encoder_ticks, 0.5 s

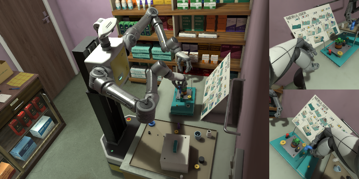R joints 76 40 -77 134 40 -85 88, 522 31 166, 4 2 -100, 92 39 5, 7, tips 17 39 134, 25 62 135, 7 63 134, -11 47 60. L joints 31 97 -64 138 22 -23 89, 487 293 108, 3 -37 -93, -98 18 -10, 32, tips 15 -27 134, 26 -75 135, 7 -75 135, -11 -44 71. Torso joints 661. Base. Camera 832 -1061 1168, -39 65 -65, 91 37 -18
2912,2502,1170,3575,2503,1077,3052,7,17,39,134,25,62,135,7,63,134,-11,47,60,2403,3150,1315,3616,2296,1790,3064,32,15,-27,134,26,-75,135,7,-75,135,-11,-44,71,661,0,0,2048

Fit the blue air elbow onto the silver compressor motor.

2888,2387,1125,3502,2447,947,3209,0,14,53,129,24,55,133,6,56,131,-11,47,60,2404,3150,1315,3616,2296,1789,3064,32,14,-27,134,26,-75,135,7,-75,135,-11,-44,71,661,0,0,2048
